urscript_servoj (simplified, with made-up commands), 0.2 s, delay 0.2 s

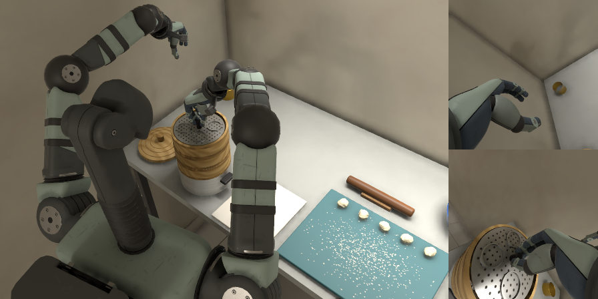R joints 138 -12 26 69 -35 -44 -30, 488 133 230, -4 1 -100, 6 100 0, 8, tips 13 27 105, 17 48 106, 3 46 106, -11 40 102. L joints 142 20 34 63 48 -24 -33, 663 282 321, 13 2 -99, -98 -18 -13, 44, tips 13 -11 105, 20 -67 105, 5 -68 105, -8 -34 55. Torso joints 629. Base. Camera -239 -384 1022, 60 36 -72, 45 -89 -7
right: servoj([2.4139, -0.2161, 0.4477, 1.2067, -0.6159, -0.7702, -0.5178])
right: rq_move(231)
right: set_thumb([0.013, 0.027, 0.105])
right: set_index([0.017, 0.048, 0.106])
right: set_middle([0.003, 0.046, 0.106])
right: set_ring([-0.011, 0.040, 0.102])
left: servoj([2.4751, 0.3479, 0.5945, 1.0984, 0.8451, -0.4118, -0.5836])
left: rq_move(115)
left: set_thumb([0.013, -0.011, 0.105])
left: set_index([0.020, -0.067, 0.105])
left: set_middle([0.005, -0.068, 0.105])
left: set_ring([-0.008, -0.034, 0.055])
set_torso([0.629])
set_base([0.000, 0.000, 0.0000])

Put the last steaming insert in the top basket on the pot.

right: servoj([2.3891, -0.2393, 0.4155, 1.2535, -0.6108, -0.6959, -0.5574])
right: rq_move(255)
right: set_thumb([0.014, 0.037, 0.102])
right: set_index([0.017, 0.041, 0.103])
right: set_middle([0.003, 0.042, 0.104])
left: servoj([2.4760, 0.3482, 0.5949, 1.1000, 0.8456, -0.4109, -0.5830])
left: set_middle([0.005, -0.067, 0.105])
left: set_ring([-0.008, -0.034, 0.054])
set_base([0.000, 0.000, 0.0003])
